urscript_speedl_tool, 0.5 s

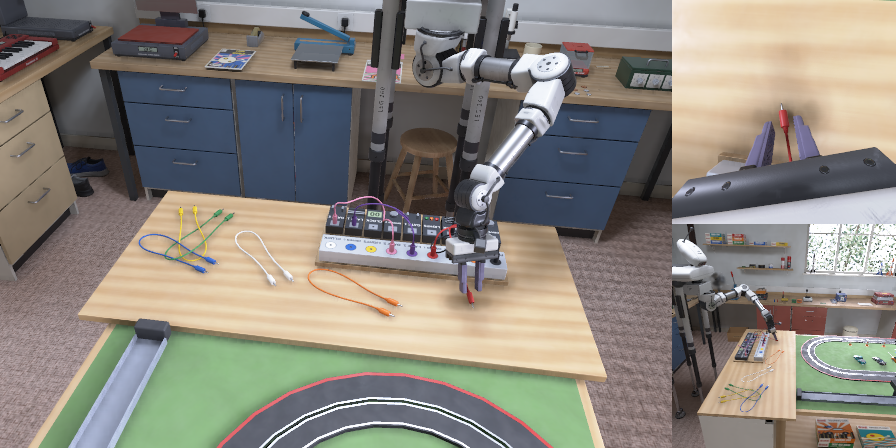R 342 850 937, 8 95 -32, -98 1 -20, 28. Base. Camera 890, 1 58 81, 100 -2 0

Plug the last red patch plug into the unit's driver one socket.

speedl(in_tool([-0.009, 0.001, 0.045, 0.00, 0.00, 0.00]), a=5)
rq_move(191)
set_base([0.000, 0.000, 0.000])
